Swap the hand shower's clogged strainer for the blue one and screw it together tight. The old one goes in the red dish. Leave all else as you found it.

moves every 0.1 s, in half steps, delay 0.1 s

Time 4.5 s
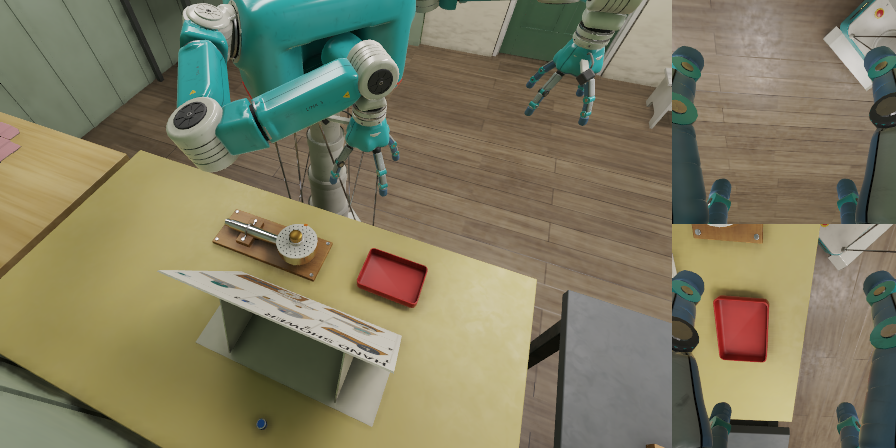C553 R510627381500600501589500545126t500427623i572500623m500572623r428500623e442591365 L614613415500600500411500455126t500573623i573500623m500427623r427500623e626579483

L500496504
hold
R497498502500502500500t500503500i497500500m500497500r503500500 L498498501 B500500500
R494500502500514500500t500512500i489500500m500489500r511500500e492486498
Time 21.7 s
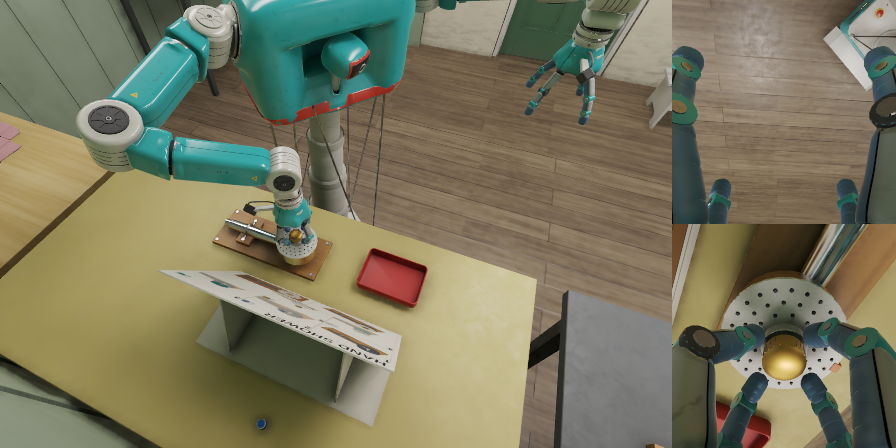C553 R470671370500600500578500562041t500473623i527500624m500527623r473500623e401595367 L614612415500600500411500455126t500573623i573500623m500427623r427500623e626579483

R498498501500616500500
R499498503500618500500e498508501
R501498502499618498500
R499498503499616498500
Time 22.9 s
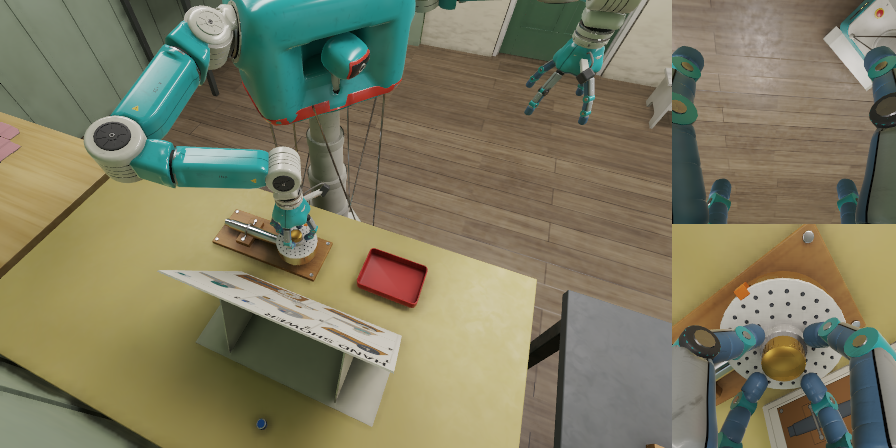C553 R470672370500600500458500409041t500473623i527500624m500527623r473500623e399604369 L614612415500600500411500455126t500573623i573500623m500427623r427500623e626579483

R498496501500616500500t500501500i498500500
R498498501500584500500t500505500i494500500m500495500r505500500
R501498502499538498500
Rt500505500i494500500
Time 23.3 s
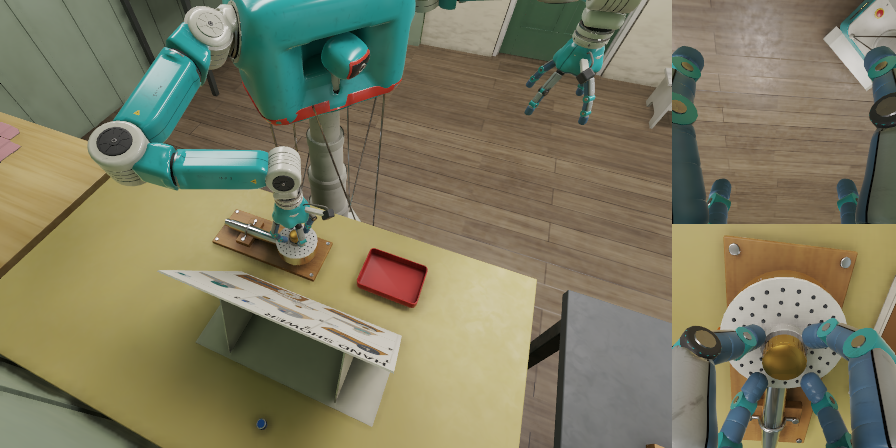C553 R470672370500600500409500459036t500476623i524500624m500525623r475500623e398607370 L614612415500600500411500455126t500573623i573500623m500427623r427500623e626579483

R498498501500498500500t500505500i494500500m500495500r505500500
R498498501501468502500t500505500i494500500m500495500r505500500
R498498501501422502500t500505500i499500499m500495500r505500500e506482494
R499498503500390500500t500504498i494500497m500496498r504500498
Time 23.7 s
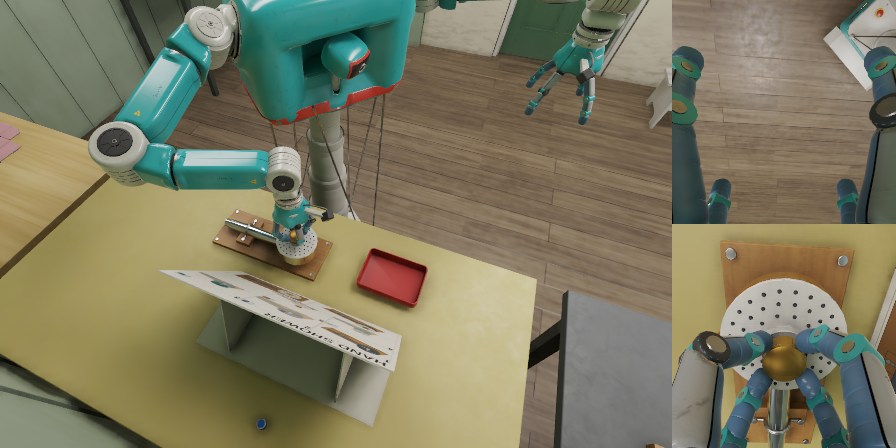C553 R470671370500600500417500444027t500481624i520500624m500521624r479500624e399605370 L614612415500600500411500455126t500573623i573500623m500427623r427500623e626579483

R498498501500384500500t500508495i486500493m500489494r511500494
R498496501500382500500t500510494i483500492m500486493r514500493
R498496501500382500500
R498494501500384500500
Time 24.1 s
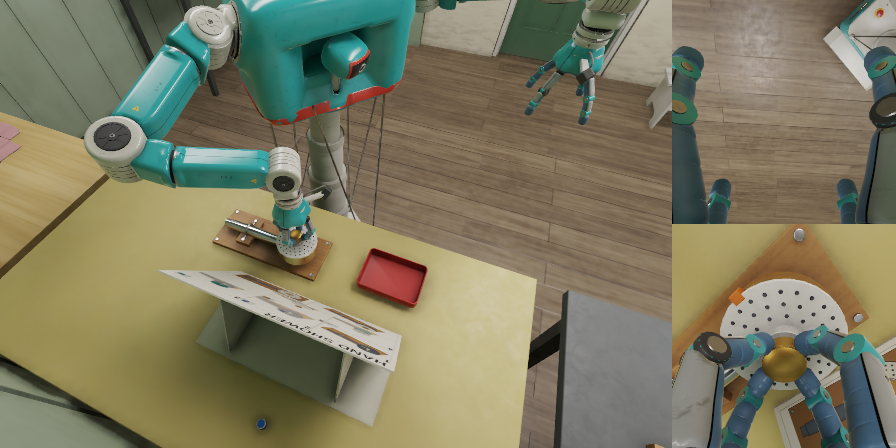C553 R470672370500600500491500400025t500482623i519500623m500520622r481500623e399602369 L614613415500600500411500455126t500573623i573500623m500427623r427500623e626579483

R500494500501384502500t500509496i485500493e506478494
R500494500499382503500
R501494502498384501500
R501494502500384500500t500511495i483500492m500485493r515500493
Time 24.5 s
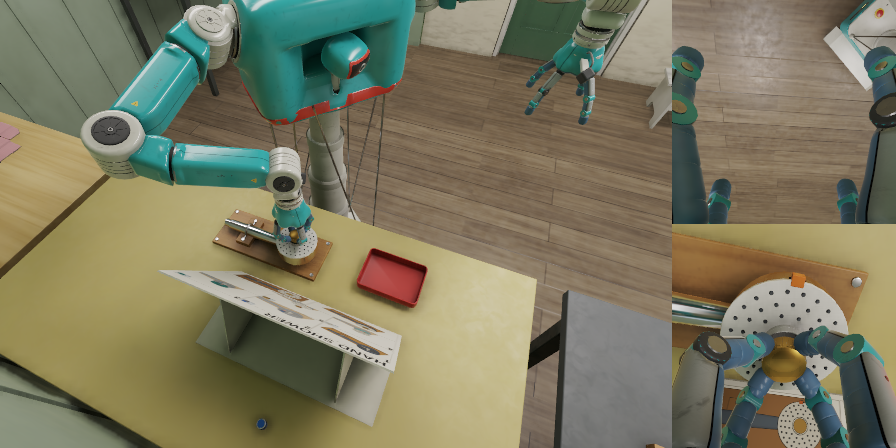C553 R470672370500600500571500430025t500481623i519500623m500520622r481500623e400598368 L614612415500600500411500455126t500573623i573500623m500427623r427500623e626579483

R501494502500382500500i484500493m500487494r514500494
R501494502500384500500t500510496i485500494r513500494
R501494502500384500500e507480496
R501494502500382500500t500511495i483500492m500486494r515500493
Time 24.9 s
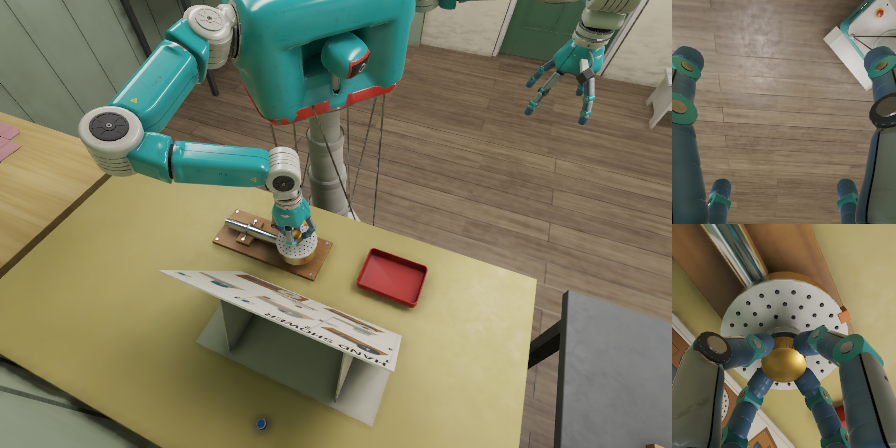C553 R470672370500600500599500511025t500481623i518500623m500519622r481500623e400595367 L614612415500600500411500455126t500573623i573500623m500427623r427500623e626579483

R501494502498382501500t500510496i485500493m500488495r513500494
R501494502498382501500t500511495i483500492m500486494r515500493
R501494502500384500500t500512494i481500490m500484492r517500491
R501494502500384500500t500511495i483500492m500486494r515500493
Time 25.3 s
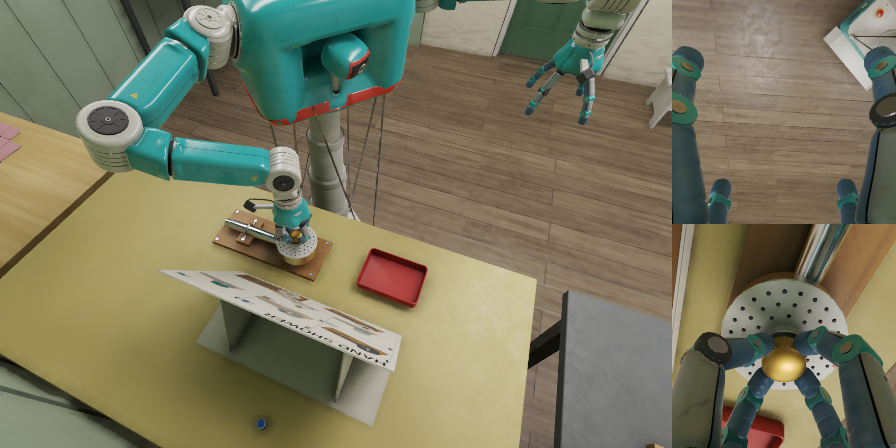C553 R470672370500600500553500585024t500481623i518500624m500519623r481500623e401593367 L614612415500600500411500455126t500573623i573500623m500427623r427500623e626579483

R502494503498384501500t500513493i481500490m500484492r517500491e510482496
R502494503498384501500t500514493i479500489m500482491r519500491
R502494503501382502500t500512494i481500490m500484492r517500492
R502494503501382502500t500513493i479500489m500482491r518500491
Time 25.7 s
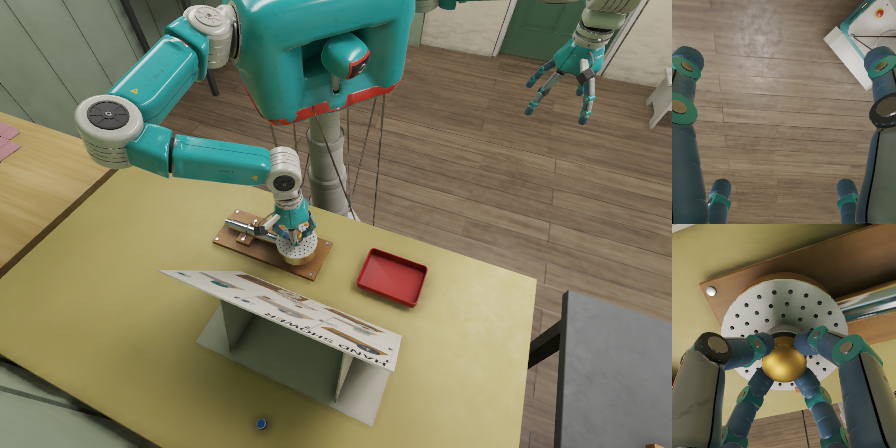C553 R470672370500600500468500595024t500482623i519500624m500519622r481500622e403590366 L614612415500600500411500455126t500573623i573500623m500427623r427500623e626579483

R500494504500384500500
R500494504500382500500
R499494503500382500500i480500489m500483491r517500491
R499494503500414500500t500506498i490500496m500491497r509500497e506486498
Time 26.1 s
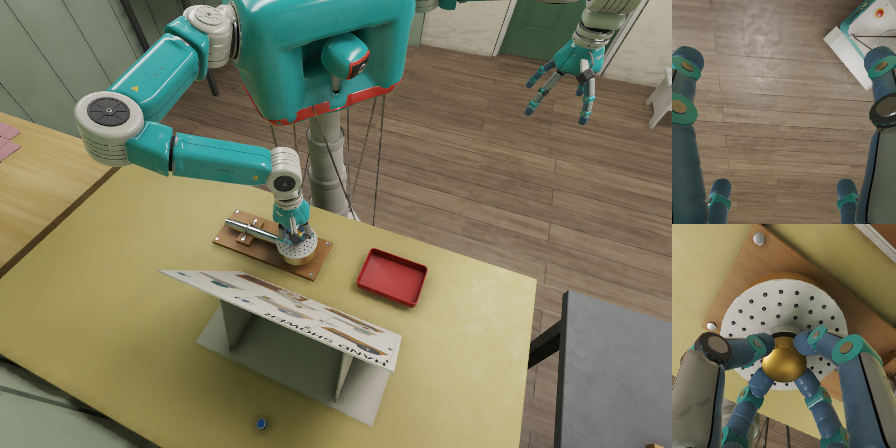C553 R470672370500600500406500534024t500482623i518500624m500519623r481500622e403588366 L614613415500600500411500455126t500573623i573500623m500427623r427500623e626579483

R499494503500460500500t500499500i500500501m500500501r500500501
Rt500498500i502500500m500502500r499500500
Rt500497499i503500499m500502499r498500499
Rt500497500i503500499m500503499r497500499
